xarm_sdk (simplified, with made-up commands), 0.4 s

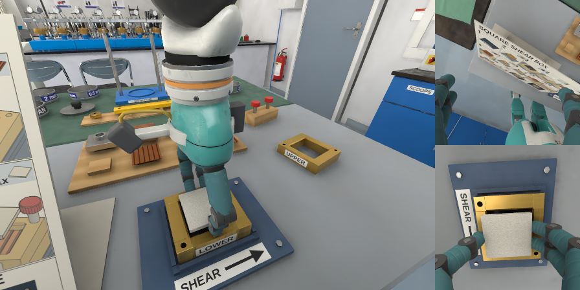R 298 -174 58, 0 0 -100, 92 -39 0, 55, tips 0 -36 145, 12 36 147, -12 36 146. L 504 206 425, 0 0 -100, 0 -100 0, 126, tips 0 75 145, 12 -74 147, -12 -74 147. Base. Head -46 33. Camera 170 -64 258, 58 -60 -54, -72 -70 0
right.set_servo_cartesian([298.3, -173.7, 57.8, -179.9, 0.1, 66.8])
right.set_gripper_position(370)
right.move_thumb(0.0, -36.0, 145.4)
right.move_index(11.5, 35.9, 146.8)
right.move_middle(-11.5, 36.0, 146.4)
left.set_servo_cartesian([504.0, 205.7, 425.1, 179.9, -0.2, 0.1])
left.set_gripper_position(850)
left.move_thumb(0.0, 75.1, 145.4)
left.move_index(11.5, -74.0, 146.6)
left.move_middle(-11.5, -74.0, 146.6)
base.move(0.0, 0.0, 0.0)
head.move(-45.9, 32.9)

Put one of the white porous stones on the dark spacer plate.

right.set_servo_cartesian([300.3, -174.5, 55.0, -179.9, 0.1, 66.3])
right.set_gripper_position(272)
right.move_thumb(0.0, -25.5, 143.6)
right.move_index(11.5, 27.2, 145.8)
right.move_middle(-11.5, 27.3, 145.4)
base.move(-0.2, -0.1, 0.0)
